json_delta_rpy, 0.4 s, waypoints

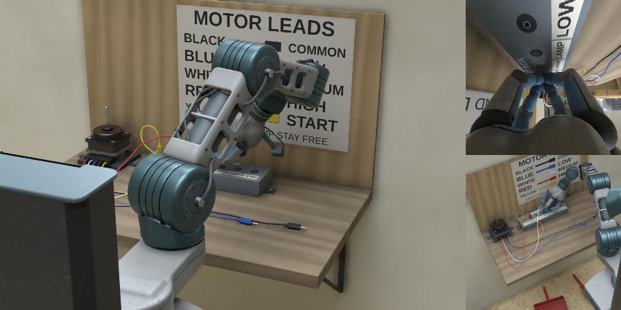R 670 129 68, 6 67 -74, -64 60 48, 4, tips 0 -10 157, 12 0 157, 0 13 160, -14 0 160. Camera -833 -554 719, 86 36 -37, 39 -92 0

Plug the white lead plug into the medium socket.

{"arm": {"position": {"x": 0.1, "y": -0.3, "z": -5.6}, "rotation": {"roll": -0.1, "pitch": 0.0, "yaw": 0.0}, "grip": 0.00, "thumb": {"thumb_x": 0.0, "thumb_y": 2.4, "thumb_z": -1.3}, "index": {"index_x": -3.2, "index_y": 0.0, "index_z": -1.7}, "middle": {"middle_x": 0.0, "middle_y": -10.7, "middle_z": -5.3}, "ring": {"ring_x": 12.1, "ring_y": 0.0, "ring_z": -5.6}}}
